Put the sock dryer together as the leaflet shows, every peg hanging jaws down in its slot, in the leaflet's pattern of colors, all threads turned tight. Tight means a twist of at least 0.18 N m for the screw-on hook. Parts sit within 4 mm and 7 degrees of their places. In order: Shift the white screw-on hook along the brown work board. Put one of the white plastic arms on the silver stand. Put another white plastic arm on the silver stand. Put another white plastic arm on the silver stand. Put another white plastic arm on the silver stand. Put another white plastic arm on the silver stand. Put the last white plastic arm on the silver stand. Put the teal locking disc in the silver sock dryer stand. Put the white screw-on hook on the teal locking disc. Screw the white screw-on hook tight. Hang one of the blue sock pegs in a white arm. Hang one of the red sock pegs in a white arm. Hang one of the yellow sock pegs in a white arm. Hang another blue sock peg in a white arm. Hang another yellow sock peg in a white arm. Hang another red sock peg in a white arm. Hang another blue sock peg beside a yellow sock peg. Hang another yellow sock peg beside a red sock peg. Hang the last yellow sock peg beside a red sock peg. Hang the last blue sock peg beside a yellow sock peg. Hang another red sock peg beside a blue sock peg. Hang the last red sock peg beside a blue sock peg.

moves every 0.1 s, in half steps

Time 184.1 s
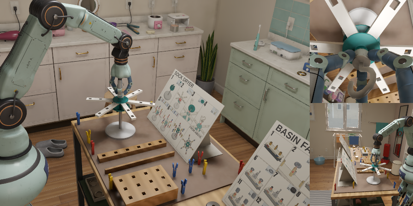C529 R472673584500600500579500439023t500480646i517510646m484510646e413572533

R499500498500618500500
R498500501500616500500
R498500501501618502500
R500500500501618502500t500508497i490494495m508492496
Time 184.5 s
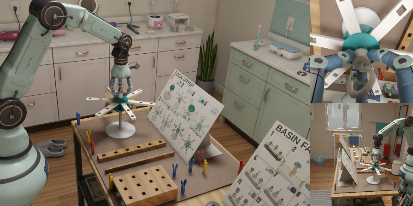C529 R472673584500600500502500400023t500480646i517509646m484510646e413572533

R500500500498618501500t500503499i497498499m503497499
R498500501498608501500t500499500i501501500m499501500
R500500500500568500500t500497500i503502500m498502500
R500500500500524500500t500496500i503502500m496502500
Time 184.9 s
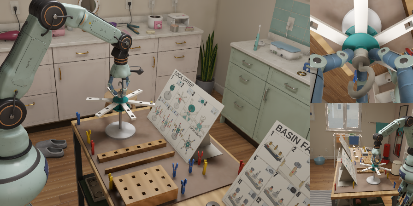C529 R472673584500600500443500418028t500477647i519511646m482512646e413572533

R500500500500504500500
Ri502501500
R500500500500492500500t500499500m498500500
R500500500500450500500t500499500i501501500
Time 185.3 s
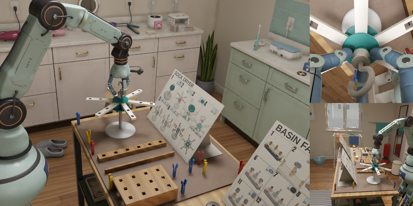C529 R472673584500600500449500414033t500475647i521512646m479513646e413572533

R500500500502406499500
R503500501502386499500
R502500499499382498500m499501500
R500500500499384498500
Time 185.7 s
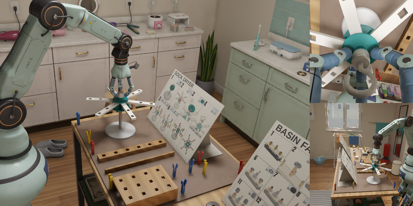C529 R472673584500600500531500405035t500474647i522513646m478513646e413572533

R500498500502382499500
R500500500500384500500
R500500500500382500500
R501500502500384500500
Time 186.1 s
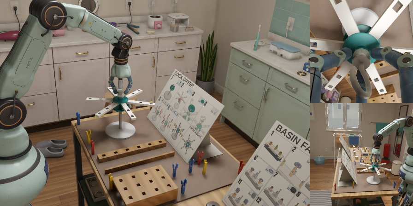C529 R472673584500600500593500464035t500474647i522513646m478513646e413572533

R500500500500384500500
R500500500500384500500
R500500500502384499500
R500500500502382499500
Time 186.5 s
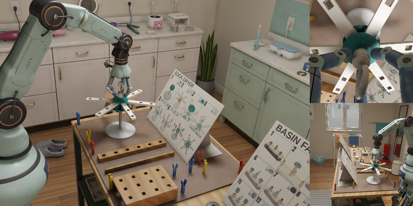C529 R472673584500600500587500550035t500474647i522513646m478513646e413572533

R500500500499382498500
R500500500499382498500
R500500500500384500500
R500500500500384500500
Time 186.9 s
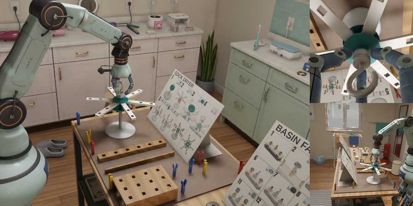C529 R472673584500600500516500599035t500474647i522513646m478513646e413572533

R500500500499382498500
R500500500499382498500
R500500500500384500500
R500500500500384500500
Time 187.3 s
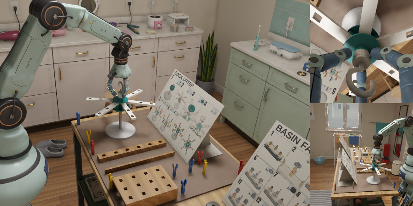C529 R472673584500600500433500574035t500474647i522513646m478513646e413572533

R500500500500384500500
R500500500500382500500
R500500500501384497500t500505500i496498500m504498500
R500500500501384497500
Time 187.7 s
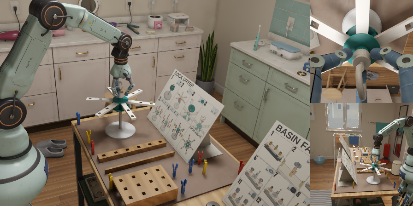C529 R472673584501600500400501495032t500477647i520512646m479513646e413572533

R500500500500392500500t500505500i496498500m504498500
R500500500500432500500t500505500i496498500m504497500
R500500500500476500500t500501500i500499500
R500500500500496500500t500502500i499499500m500499500
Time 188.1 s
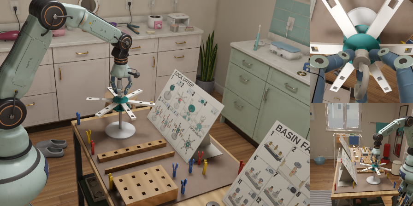C529 R472673584500600500411500455026t500479647i519511647m482511647e413572533

Rt500506497i494496497m506497497
Rt500510496i489493495m510495495
R500500500500508500500t500509496i490494495
R498500501500550500500
R498500501500594500500
